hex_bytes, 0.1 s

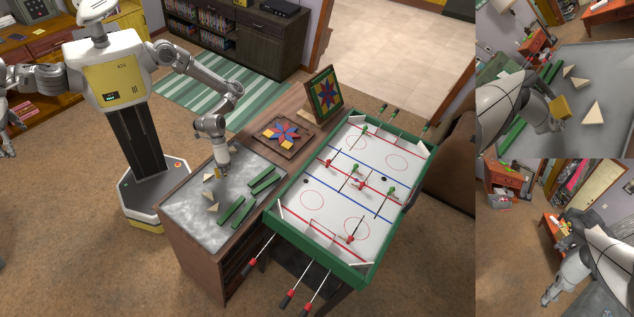R -734 692 650, 0 100 0, 5 1 -100, 104, tips 9 -10 133, 25 112 135, 7 113 135, -11 113 131. L -80 1048 787, -2 100 4, -33 -5 94, 30, tips 13 -18 134, 16 -80 135, 7 -48 69, -11 -46 62. Base. Camera 1129, 0 77 64, 100 0 0

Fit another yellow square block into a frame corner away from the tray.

8008008008008008000008008008008008008008008008008008008007148A67987A07FB74DDC4800800800800800800800800800800800800800800800
